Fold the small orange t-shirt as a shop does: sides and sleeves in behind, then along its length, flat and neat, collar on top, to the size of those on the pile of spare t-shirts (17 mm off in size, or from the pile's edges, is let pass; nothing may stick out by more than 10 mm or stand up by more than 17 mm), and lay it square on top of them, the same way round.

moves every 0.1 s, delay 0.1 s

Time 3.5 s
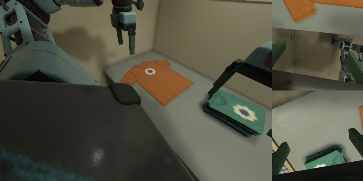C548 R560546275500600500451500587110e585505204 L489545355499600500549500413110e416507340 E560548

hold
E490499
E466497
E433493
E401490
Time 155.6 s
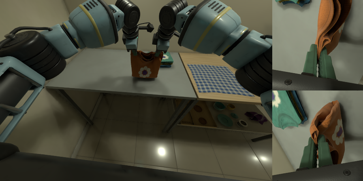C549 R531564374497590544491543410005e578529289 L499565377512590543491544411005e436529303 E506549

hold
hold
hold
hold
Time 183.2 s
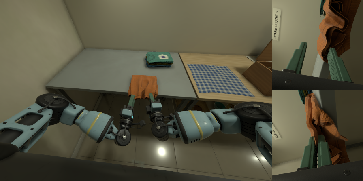C549 R523607335491507599500600493004e597569279 L496608328522489597501599511039e418577293 E506549

L491506498510499499500e494517488
L493505499507500499500e495512491
L496503499504500499500
L498501500
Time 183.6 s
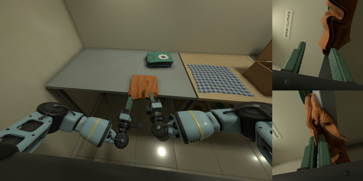C549 R523607335491507599500600493004e597569279 L493611328521477595502597523044e416585288 E506549

hold
hold
L500500501500499500500
L499500503500498500500e499506496
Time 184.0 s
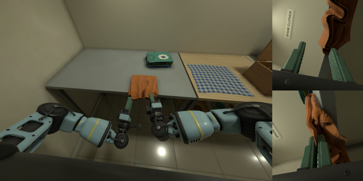C549 R523607335491507599500600493004e597569279 L493611328521475595502597525044e415585287 E506549

L499500506500497499500e499509494
L498500507501496499500e501508494
L499499508501497499500
L500499509
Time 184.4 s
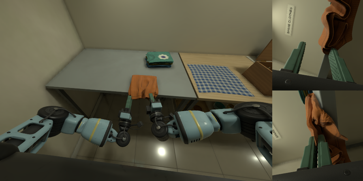C549 R523607335491507599500600493004e597569279 L492611330516474595502597526044e416588286 E506549

L501499509500499500500
L501497508
L501497508
L500497509
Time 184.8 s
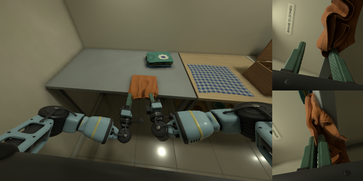C549 R523608335491507599500600493004e597569279 L492610334515474595502597526044e416588286 E506549

L501497509
L501498509
L501498508
L501497507499500500496
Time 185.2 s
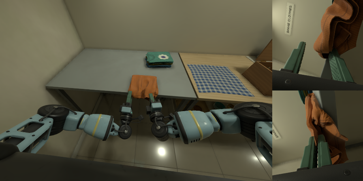C549 R523608335491507599500600493004e597569279 L493609338515474596502597526044e417587287 E506549

L501496504495500500500
L500496502492501501500
L500496501492501501500e493491504
L500497501493500501500e495492504
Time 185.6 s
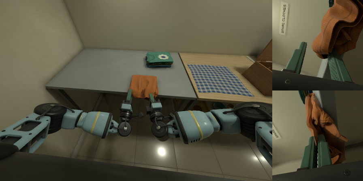C549 R523608335491507599500600493004e597569279 L493608340515482597501598518040e415585287 E506549

hold
L500499500499500500497
hold
hold
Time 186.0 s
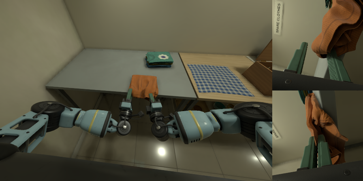C549 R523607335491507599500600493004e597569279 L493607340515487598501599513037e414583288 E506549

hold
hold
L499502499502500500506
L499503498504500500513
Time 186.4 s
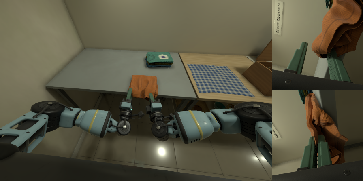C549 R523607335491507599500600493004e597569279 L493607340515486598501599514037e414583288 E506549

L499505497505500499500
L499506497506500499505
L499506497506500500500
L499506497505500500504
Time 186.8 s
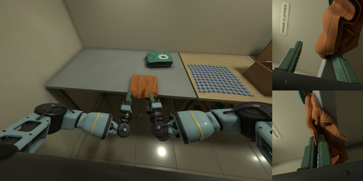C549 R523607335491507599500600493004e597569279 L492609339515480597502598520055e415585287 E506549

L499506497504500499500
L499507498503500499500
L499506499
L500504499501500500500
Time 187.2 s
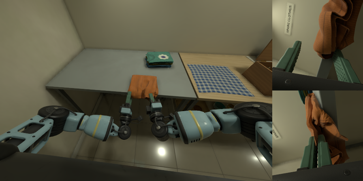C549 R523607335491507599500600493004e597569279 L492612337515473595503596527059e416588286 E506549

L500502500
L500501500500500500503
hold
hold
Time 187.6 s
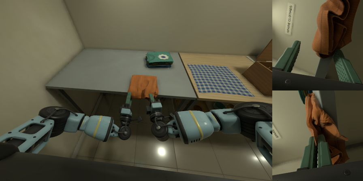C549 R523607335491507599500600493004e597569279 L492612337515472595503596527062e417589286 E506549

hold
hold
R501497500 L500501499
R502493500498501501500 L500501498500500500497
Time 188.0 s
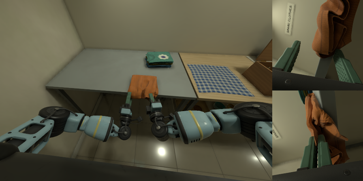C549 R523607335491507599500600493004e597569279 L492612337515473595503596527062e417589286 E506549

R503489501497501501500 L499501497499500501500
R504486501496501500500 L499501497499500501497
R505485501495501500500 L499500496499500500500
R506485501495502500500 L499500495498500500500
